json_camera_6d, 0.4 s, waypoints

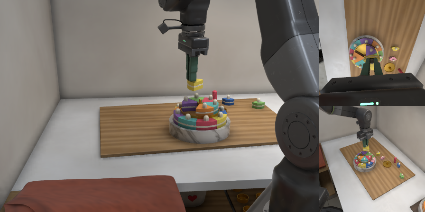R 95 -88 1080, 0 94 35, -30 -33 89, 11. Base. Camera 462, 0 -94 -34
{"arm": {"position": [0.095, -0.088, 1.080], "rotation": [-0.953, 0.106, -0.283, -0.303, -0.329, 0.895], "gripper": 0.011}, "base": [0.000, 0.000, 0.000]}

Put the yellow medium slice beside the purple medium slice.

{"arm": {"position": [0.085, -0.064, 1.035], "rotation": [-0.785, 0.213, -0.582, -0.620, -0.266, 0.738], "gripper": 0.000}, "base": [0.000, 0.000, 0.000]}
